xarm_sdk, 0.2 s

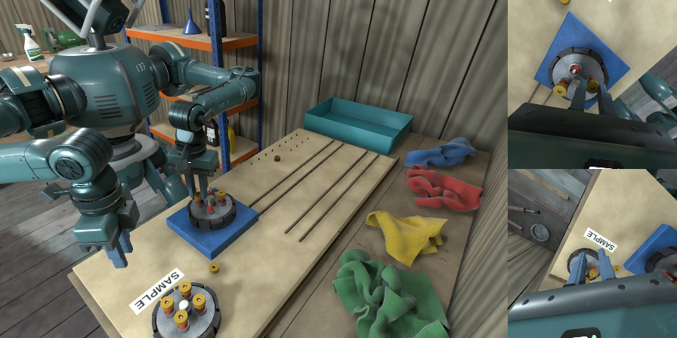R 521 -265 162, -1 -1 -100, -71 71 0, 22. L 448 -34 124, 0 -1 -100, -90 -43 1, 21. Base. Camera 917 -359 567, -54 63 -56, 76 65 -1
right.set_servo_cartesian([520.9, -265.5, 162.3, -180.0, -0.4, -135.1])
right.set_gripper_position(170)
left.set_servo_cartesian([448.3, -34.3, 123.6, 179.7, -0.5, -64.5])
left.set_gripper_position(161)
base.move(0.0, 0.0, 0.0)

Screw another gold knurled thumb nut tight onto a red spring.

right.set_servo_cartesian([520.7, -265.5, 162.6, -180.0, -0.4, -135.2])
left.set_servo_cartesian([448.3, -34.3, 123.6, 179.9, -0.7, -64.6])
left.set_gripper_position(0)
base.move(0.1, 0.1, 0.0)
